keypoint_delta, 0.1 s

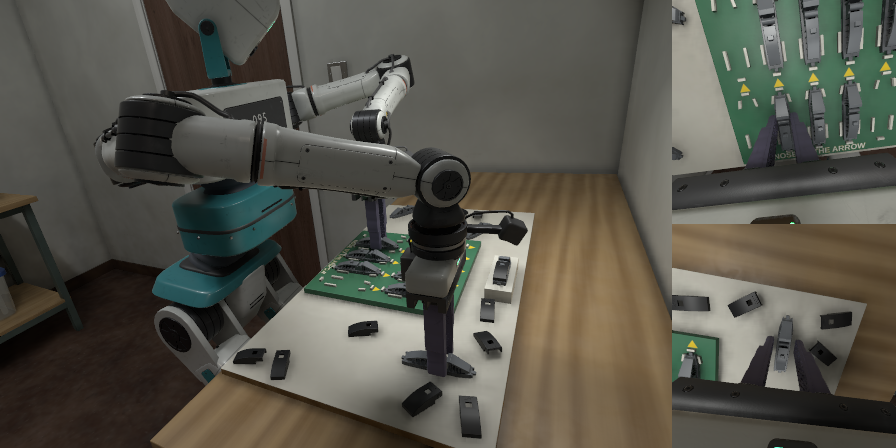R 100 392 441, 0 100 0, -45 0 -90, 34. L 52 380 814, 0 100 0, -47 0 -88, 22. Base. Camera 426, -5 37 93, 99 12 0

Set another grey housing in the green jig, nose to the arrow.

R500506500500500500500500500 L500505500510500519490500481 B500500500
